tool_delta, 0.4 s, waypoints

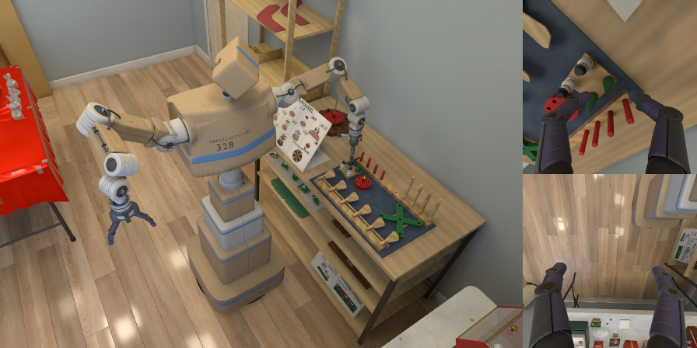R -423 1072 751, 0 100 0, 85 0 52, 126, tips 0 -74 146, 0 74 147. L 495 1325 1432, 9 100 -2, 24 0 97, 57, tips 0 37 146, 0 -37 147. Base. Camera 1417, 1 72 70, 100 -2 0

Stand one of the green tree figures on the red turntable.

R500499500 L501498512500500500501t500500500i500500500 B500500500
